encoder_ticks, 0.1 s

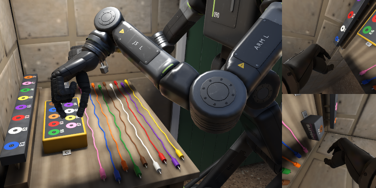R joints 26 31 -32 96 -18 -79 4, 538 -372 119, 10 -79 -60, 99 12 0, 11, tips 15 28 124, 15 65 126, 6 44 74, -10 40 66, -21 39 60. L joints 49 25 -51 102 5 -106 34, 524 202 188, 1 48 -88, -100 -5 -4, 11, tips 15 -28 124, 15 -65 125, 6 -43 75, -10 -40 66, -21 -39 60. Torso joints 370. Base. Camera 465 724 460, -18 -90 -41, -98 19 2
2346,2401,1685,3141,1846,1147,2098,11,15,28,124,15,65,126,6,44,74,-10,40,66,-21,39,60,2606,2331,1466,3208,2108,844,2433,11,15,-28,124,15,-65,125,6,-43,75,-10,-40,66,-21,-39,60,370,0,0,2048

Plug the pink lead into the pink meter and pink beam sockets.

2345,2401,1685,3140,1845,1148,2099,11,15,29,125,15,65,126,6,44,74,-10,40,66,-21,39,59,2533,2271,1447,3169,1931,808,2374,11,15,-29,125,14,-65,126,6,-44,75,-10,-40,66,-21,-39,60,370,0,0,2048
